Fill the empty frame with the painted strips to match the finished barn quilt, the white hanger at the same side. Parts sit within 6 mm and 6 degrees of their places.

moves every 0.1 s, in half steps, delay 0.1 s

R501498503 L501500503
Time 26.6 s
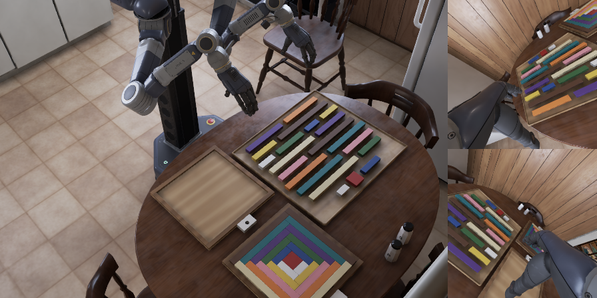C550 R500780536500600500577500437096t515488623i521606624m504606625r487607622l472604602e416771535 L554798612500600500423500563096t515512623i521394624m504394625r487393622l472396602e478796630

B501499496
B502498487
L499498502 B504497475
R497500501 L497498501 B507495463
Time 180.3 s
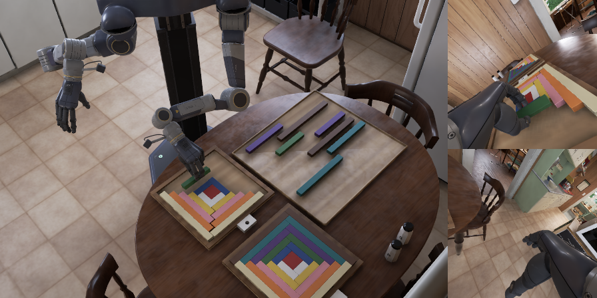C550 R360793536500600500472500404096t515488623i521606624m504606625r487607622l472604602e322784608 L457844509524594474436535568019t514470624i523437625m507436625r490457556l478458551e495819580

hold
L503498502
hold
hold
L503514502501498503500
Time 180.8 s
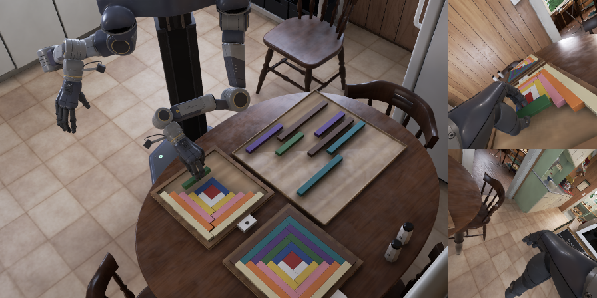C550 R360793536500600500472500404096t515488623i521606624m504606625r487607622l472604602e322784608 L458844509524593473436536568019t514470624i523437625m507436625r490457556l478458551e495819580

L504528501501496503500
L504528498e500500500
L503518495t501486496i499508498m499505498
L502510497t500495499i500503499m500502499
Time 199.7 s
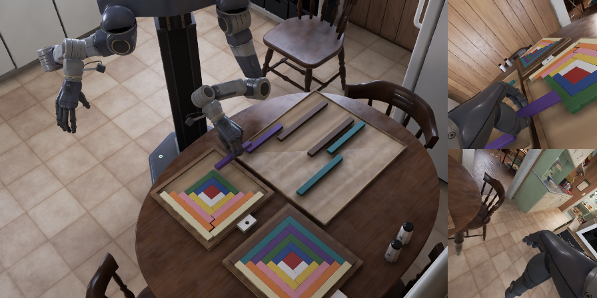C550 R360793536500600500472500404096t515488623i521606624m504606625r487607622l472604602e322784608 L486841529519596480434527570018t514470624i524438626m506436625r490458556l478458551e514830600

L400498458493500496500e443464412
L404500461495502497500e439466426
L412502463495502497500t504480494r500499500e436468441
L426506471495502497500e442472457
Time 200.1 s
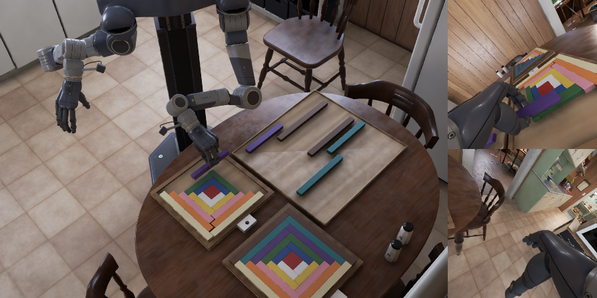C550 R360793536500600500472500404096t515488623i521606624m504606625r487607622l472604602e322784608 L465841519523594476435533569018t514470624i524438626m506436625r490458556l478458551e501822583

L443510477
L462512485497502501500
L481512492
L494510498498500499500
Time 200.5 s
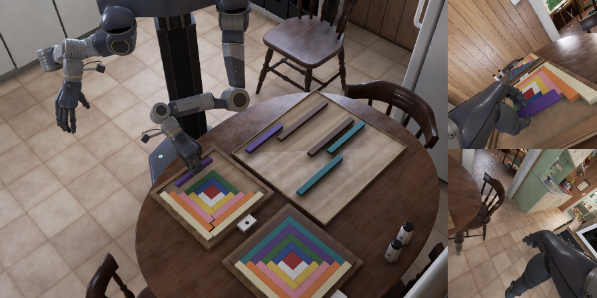C550 R360793536500600500472500404096t515488623i521606624m504606625r487607622l472604602e322784608 L454844514524594474436535568018t515470624i524437626m506436625r490457556l478458551e494819579

hold
L501500503t503481494
hold
hold
hold
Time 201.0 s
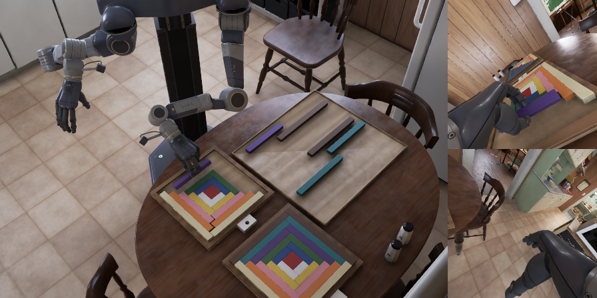C550 R360793536500600500472500404096t515488623i521606624m504606625r487607622l472604602e322784608 L453845514525593474436536568018t515470624i524437626m506436625r490457556l478458551e493819580

hold
hold
L503498502
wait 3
L503512499499496504500
L504524498497494508500
L505524496498496506500
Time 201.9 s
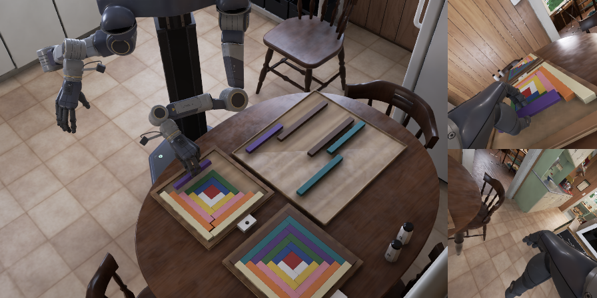C550 R360793536500600500472500404096t515488623i521606624m504606625r487607622l472604602e322784608 L454847513523594474434535567018t515470624i524437626m506436625r490457556l478458551e493820581

L503516495t502486496i499508498m500506498
L502510497t501495499i500503499m500502499
L501506498t500501500i500499500m500499500
L500502500t500502500i500498500m500498500
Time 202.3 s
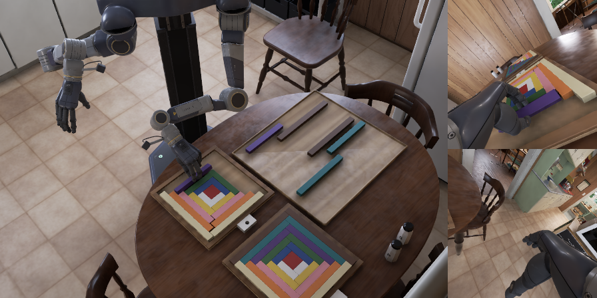C550 R360793536500600500472500404096t515488623i521606624m504606625r487607622l472604602e322784608 L454851512522594474433534566020t515471624i525437626m507436625r490457556l478458551e493820581

Lt500503500i500497500m500497500
Lt500503500i500497500m500497500
Lt500502500
Li500498500m499500500
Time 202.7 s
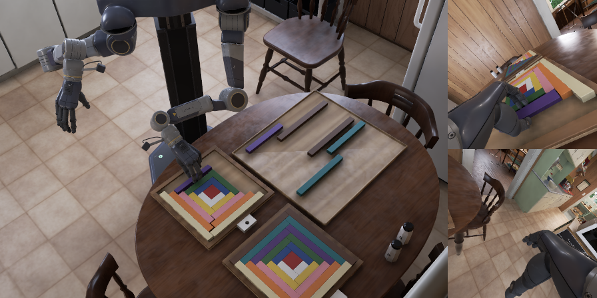C550 R360793536500600500472500404096t515488623i521606624m504606625r487607622l472604602e322784608 L454851512522594474433534566027t515474624i524433626m507432625r490457556l478458551e493820581

Li499498500m499500500r500502504l500501501
L502500501m500499500r500501504l501502505
L507500497r500502507l500501504
L513498492l501501506
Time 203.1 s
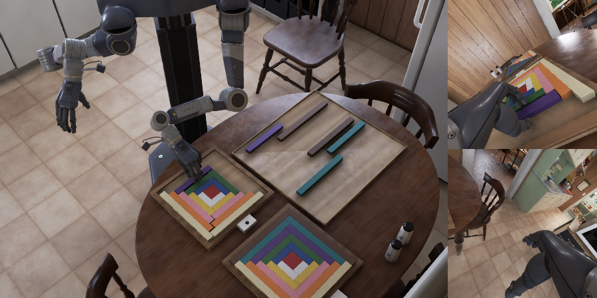C550 R360793536500600500472500404096t515488623i521606624m504606625r487607622l472604602e322784608 L454851512522594474433534566029t515475624i524431626m506432625r490459560l478460554e494820581

L513498492r500501505
L509498494r500500502l501501504
L505498496r500500501
hold
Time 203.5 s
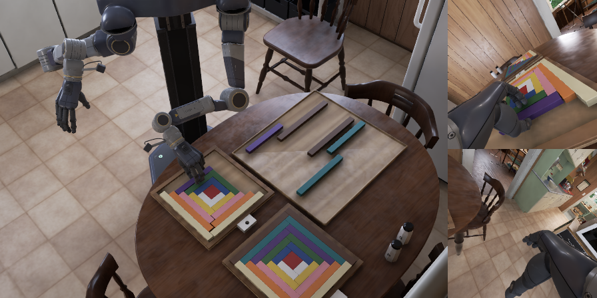C550 R360793536500600500472500404096t515488623i521606624m504606625r487607622l472604602e322784608 L456851510522594474433534566030t515475624i523431626m506431625r490460565l479461559e494820581

L501494503
L498486506t501501500i500499500m500499501
L500474507r500500501
L508464510t500501500m500499500
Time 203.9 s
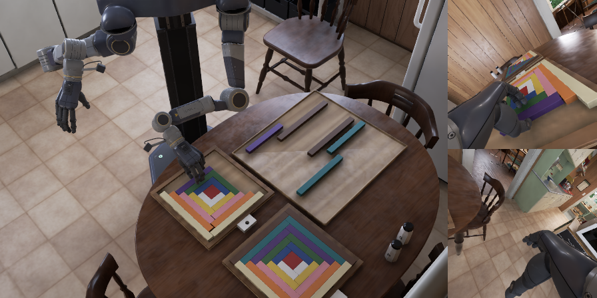C550 R360793536500600500472500404096t515488623i521606624m504606625r487607622l472604602e322784608 L456849510522594474433534566031t515476624i523430626m506430626r490460565l479461559e494820580

L531462523503500502500
L555468541506500506500e548516522
L575480554507500507500e562528541
L585490563510500507500e563534561
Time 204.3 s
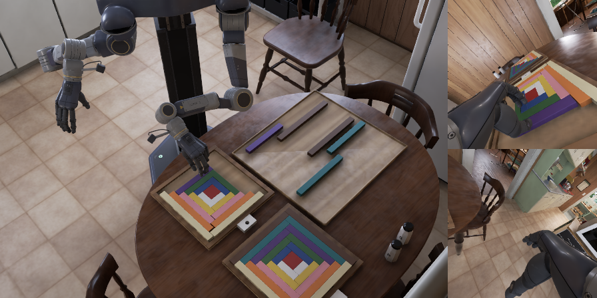C550 R360793536500600500472500404096t515488623i521606624m504606625r487607622l472604602e322784608 L464842516519595476432530567032t515477624i524430626m506430625r490460566l479461560e504823585

L589496565512502508500e556538575
L587500564512502508500e547536586
L588500563510500507500e533534596
L590500564510500507500e515532605
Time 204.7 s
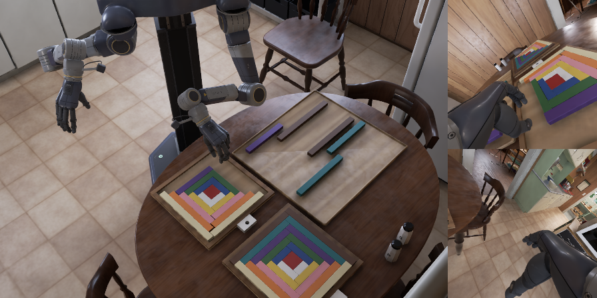C550 R360793536500600500472500404096t515488623i521606624m504606625r487607622l472604602e322784608 L483841531513598484431520570032t515477624i524430626m506430625r490460566l479461560e514831605

L590500564510500507500e491532616
L589500565510500507500e454528621
L587500564510502507500
L588498563510502507500
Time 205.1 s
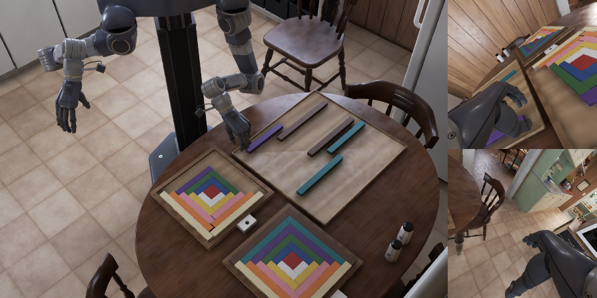C550 R360793536500600500472500404096t515488623i521606624m504606625r487607622l472604602e322784608 L501841545507599491431511572032t515477624i524430626m506430625r490460566l479461560e503838631

L584500558510500507500
L575506554508500505500
L561510545508500503500
L546512535506500502500
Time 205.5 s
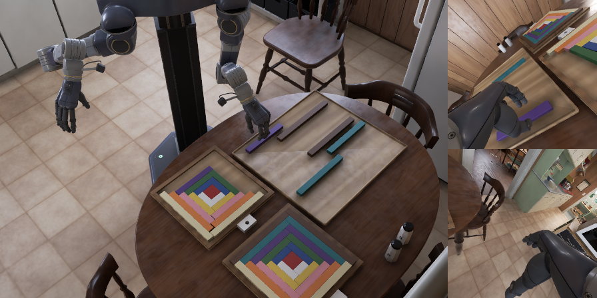C550 R360793536500600500472500404096t515488623i521606624m504606625r487607622l472604602e322784608 L518842557501600498431502572032t515477624i524430626m506430625r490460566l479461560e482836639

L529512521
L514512512502500501500
L506508506
hold
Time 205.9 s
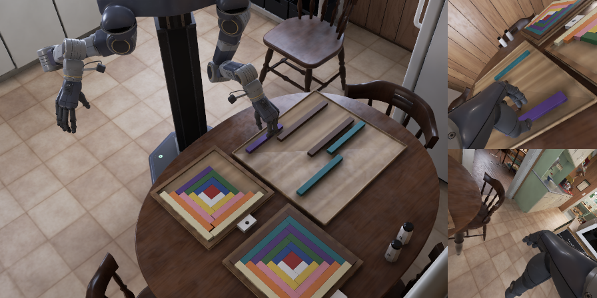C550 R360793536500600500472500404096t515488623i521606624m504606625r487607622l472604602e322784608 L523844561500600500431500573032t515477624i524430626m506430625r490460566l479461560e478835640

hold
L500514500
L500528500498502499500
L499532502
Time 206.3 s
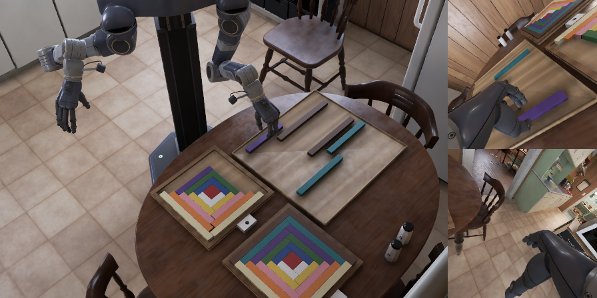C550 R360793536500600500472500404096t515488623i521606624m504606625r487607622l472604602e322784608 L523847561500600500431500573032t515477624i524430626m506430625r490460566l479461560e475834641

L501526503t500495500i500506500m500504500
L501518503t500494500i500507500m500505500
L502510501i500507499m500505500
L502506501t500495500m500505500
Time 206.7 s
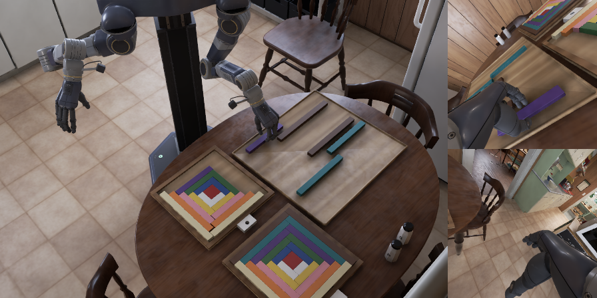C550 R360793536500600500472500404096t515488623i521606624m504606625r487607622l472604602e322784608 L523852561501600500432501573023t515472625i524435626m506434625r490460566l479461560e471832643

Lt500496499i500503499m500501499
Lt501488496i499506498m500503498r500500497l500500498
Lt502481494i499510497m500507497
Lt502481494i498511497r500500497l501500497
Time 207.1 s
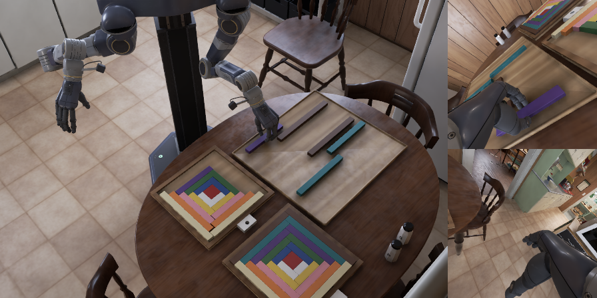C550 R360793536500600500472500404096t515488623i521606624m504606625r487607622l472604602e322784608 L523852561501600500432501573020t515471624i524437625m506436625r490460565l479461559e471832643

Lm499508497r500500497l501499497
L501494503t502481494i498511497r500500497
L501486503r500500497l500500498
L501472498499502502500r500500497l500500498
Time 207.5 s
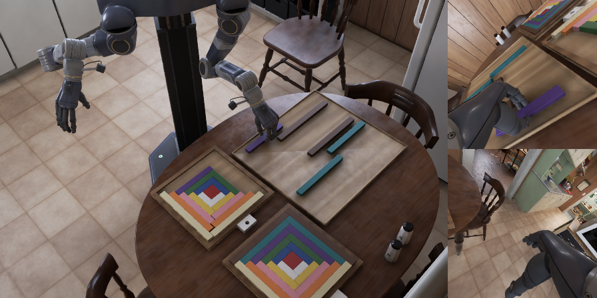C550 R360793536500600500472500404096t515488623i521606624m504606625r487607622l472604602e322784608 L523851561500600500432501573019t515470624i523437626m506437625r490460561l479460555e472832643

L497458493497508501500
L490458486496516499500r500499497l500499498
L482468476493526500500
L477480470492532502500
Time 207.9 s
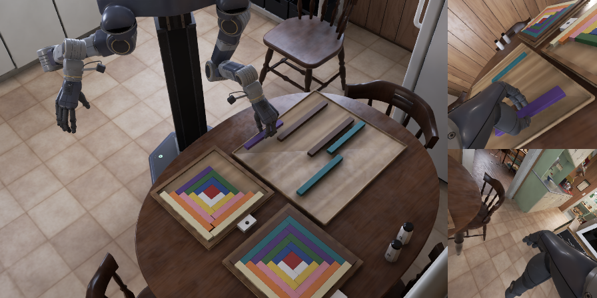C550 R360793536500600500472500404096t515488623i521606624m504606625r487607622l472604602e322784608 L521844558500600497438503579019t515470624i523437626m506437625r490460558l479460553e480835640

L475488469492534502500r500499499l500499499
L476492467490536501500
L476496467490536501500
L476498467490534501500r499499499l500499499
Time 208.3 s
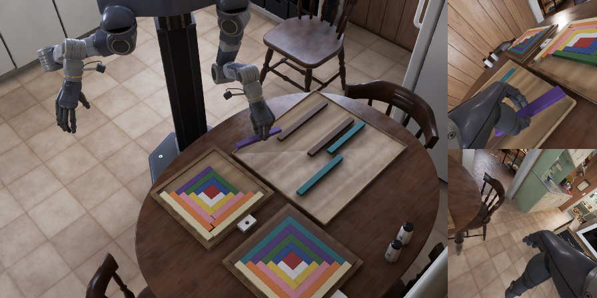C550 R360793536500600500472500404096t515488623i521606624m504606625r487607622l472604602e322784608 L515841550498600491461508592019t515470624i523437626m506437625r490459557l478459552e485836638

L476498467490534501500
L476498467490534501500
L476500467490534501500
L478500469490534501500
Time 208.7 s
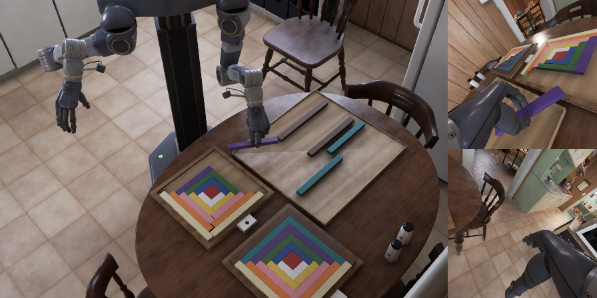C550 R360793536500600500472500404096t515488623i521606624m504606625r487607622l472604602e322784608 L509841542495599485486514598019t515470624i523437626m506437625r489458556l478458551e491837636

L478498469490534501500
L476498467490534501500
L476500467490534501500
L476500467490534501500
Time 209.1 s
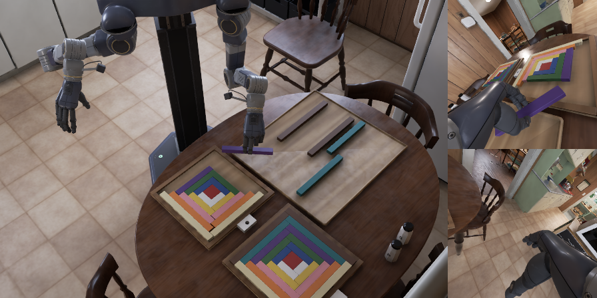C550 R360793536500600500472500404096t515488623i521606624m504606625r487607622l472604602e322784608 L504841535490598480512521597019t515470624i523437626m506437625r489458556l478458551e500838632

L476498467490534501500e558496478
L476498467492536502500
L479502467492536502500
L476502467490534501500
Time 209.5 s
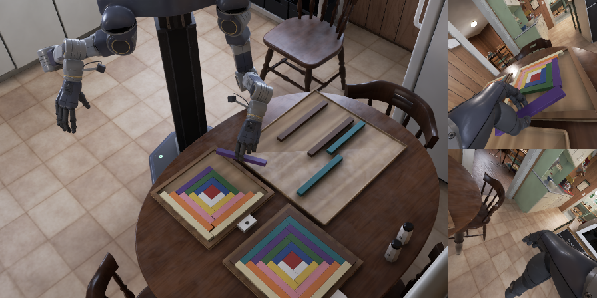C550 R360793536500600500472500404096t515488623i521606624m504606625r487607622l472604602e322784608 L498841527484596477537527589019t515470624i523437626m506437625r489458556l478458551e513836626

L476502467490534501500
L478502469490532501500
L480504472492528502500
L484506477492526502500
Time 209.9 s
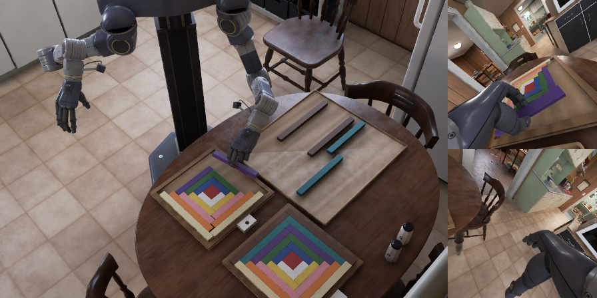C550 R360793536500600500472500404096t515488623i521606624m504606625r487607622l472604602e322784608 L493842519478595476558533575019t515470624i523437626m506437625r489458556l478458551e523832619

L488508482494520501500
L492510487494514501500
L493510493497508501500
L497508498497504501500
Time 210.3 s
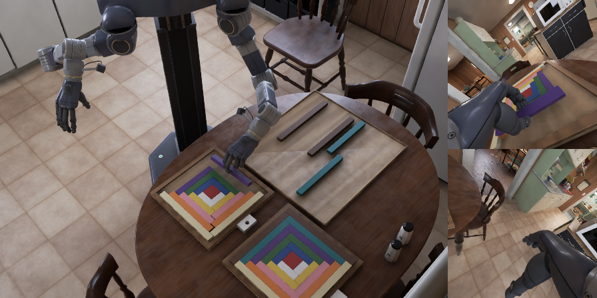C550 R360793536500600500472500404096t515488623i521606624m504606625r487607622l472604602e322784608 L490844515474593475568536564019t515470624i523437626m506437625r489458556l478458551e525831615

hold
L502500501500500500500
hold
hold
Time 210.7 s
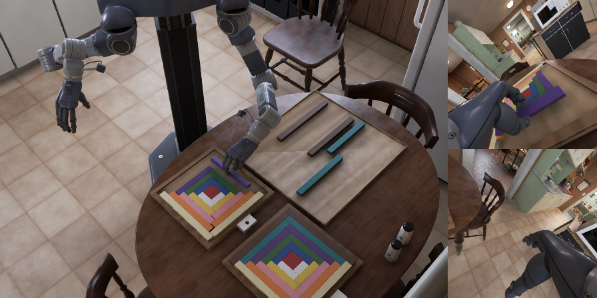C550 R360793536500600500472500404096t515488623i521606624m504606625r487607622l472604602e322784608 L490845515474593475568536564019t515470624i523437626m506437625r489458556l478458551e525830614

L497512501502498501500
L495524497504496501500
L496524495
L499516494t501485495i499509497m500505498r500499500
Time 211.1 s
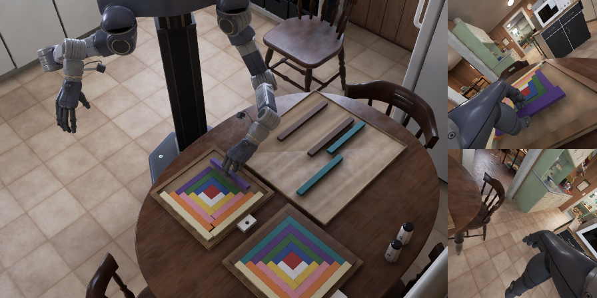C550 R360793536500600500472500404096t515488623i521606624m504606625r487607622l472604602e322784608 L489848514474594477567535566019t515470624i523437626m506437625r489458556l478458551e525831614

L499512497t500495499i500503499m500502499
L501506498t500501500i500499500m500499500r500501500
L500502500t500502500i500498500m500498500r500501500
Lt501503500i500497500m500497500
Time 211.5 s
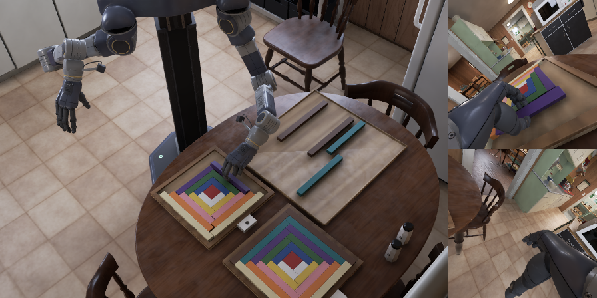C550 R360793536500600500472500404096t515488623i521606624m504606625r487607622l472604602e322784608 L489851513474594477567535566022t514472624i524436626m506435625r490458556l478458551e524831614

Li500497500m500497500
Li500497500m500499500
Lt500501500m500499500r500501504l500501501
Ll500502503
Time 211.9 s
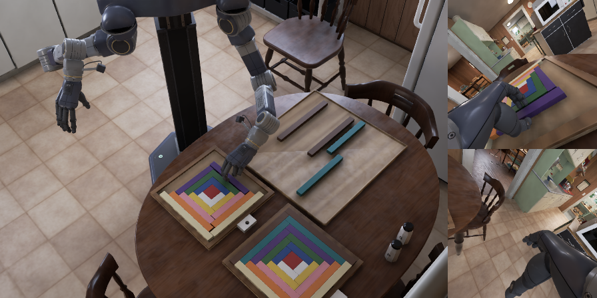C550 R360793536500600500472500404096t515488623i521606624m504606625r487607622l472604602e322784608 L489851513474594477567535566027t515474624i524432626m506433625r490458556l478458551e524831614

L497500498r500501507l500501505
L491500492l501501503
L491498492r500500504l501502504
L493498496
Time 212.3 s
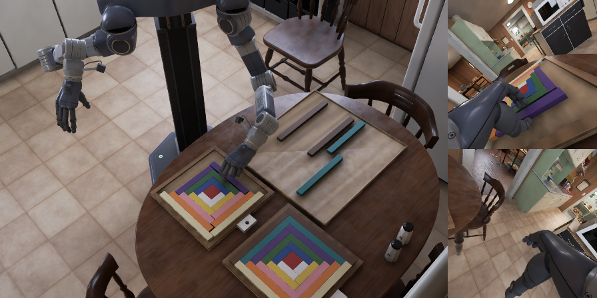C550 R360793536500600500472500404096t515488623i521606624m504606625r487607622l472604602e322784608 L487851512474594477567535566028t515475624i524432626m506432625r490460563l478460555e525830612

L495498497r500500502l501501503
hold
L503492502
L506486506t500501500i500498500m500498501
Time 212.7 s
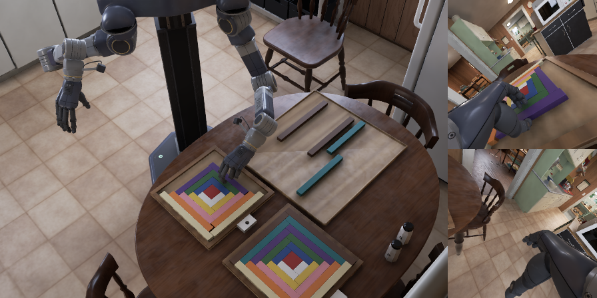C550 R360793536500600500472500404096t515488623i521606624m504606625r487607622l472604602e322784608 L486851511474594477567535566029t515476624i524432626m506432625r490460566l479461559e525830612

L507474507l500500501
L512464508502496501500e516492498
L535462516504488501500
L562468526506478499500
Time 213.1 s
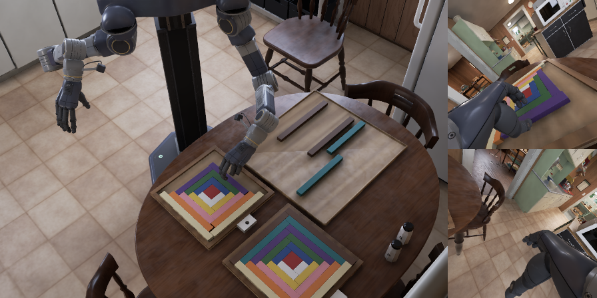C550 R360793536500600500472500404096t515488623i521606624m504606625r487607622l472604602e322784608 L489845512475594477565534567032t515477624i524430626m506430626r490460566l479461559e527829613

L580480536507470500500
L589490539509466501500
L593496540510464499500
L593498537510464499500
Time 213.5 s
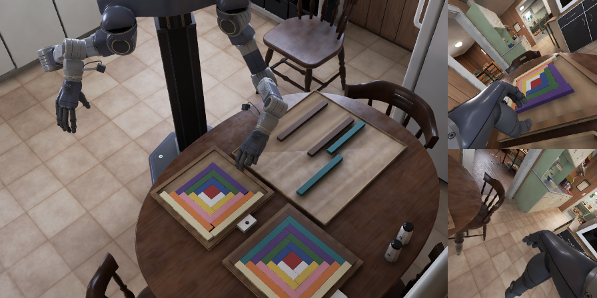C550 R360793536500600500472500404096t515488623i521606624m504606625r487607622l472604602e322784608 L507841519480595477548530583032t515477624i524430626m506430626r490460566l479461560e523832622

L593500537510464499500
L593500540510464499500e493504524
L593498540510464499500
L592498539509466497500
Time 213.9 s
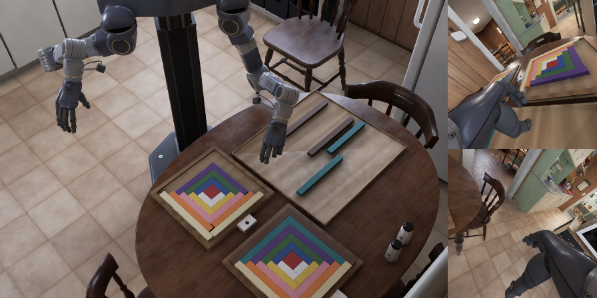C550 R360793536500600500472500404096t515488623i521606624m504606625r487607622l472604602e322784608 L527841528486597479523524594032t515477624i524430626m506430626r490460566l479461560e521834627

L592500539509466497500
L595500538510464499500
L595498538510464499500
L593498537510464499500
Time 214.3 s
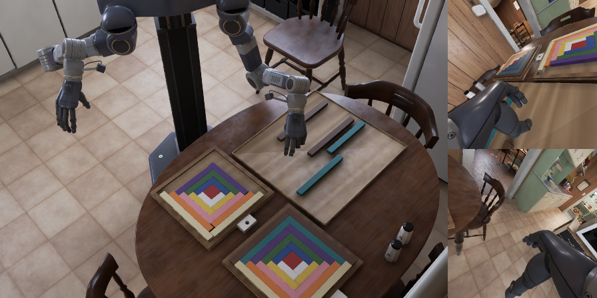C550 R360793536500600500472500404096t515488623i521606624m504606625r487607622l472604602e322784608 L548841536492598483497516599032t515477624i524430626m506430626r490460566l479461560e522833629

L593500537510464499500e524492507
L595500538508464498500e526490508
L593498540508464498500
L592498539510464499500
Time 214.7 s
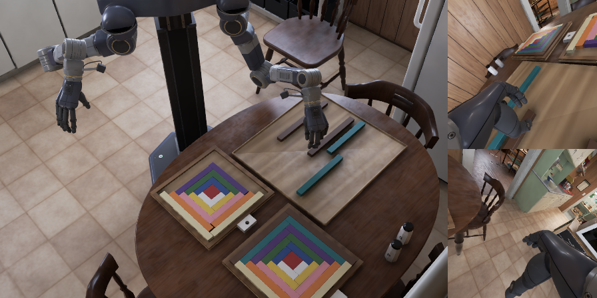C550 R361793536500600500472500404096t515488623i521606624m504606625r487607622l472604602e322784608 L569841545496599488470510595032t515477624i524430626m506430626r490460566l479461560e527831630

L593498537510466499500
L593500537508466498500
L587502536508466498500
L576504531508470498500
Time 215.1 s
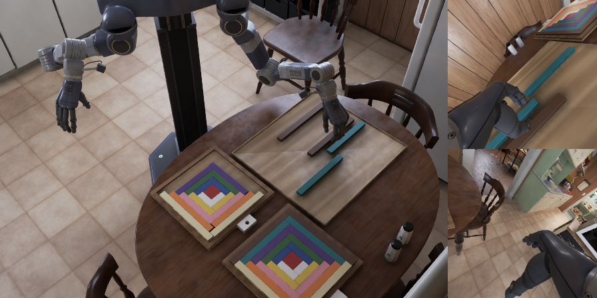C550 R361793536500600500472500404096t515488623i521606624m504606625r487607622l472604602e322784608 L589841553498600495446503584032t515477624i524430626m506430626r490460566l479461560e534828629

L563506525507476497500e525484502
L549508520504482498500
L529510514503488499500
L514512507503494499500
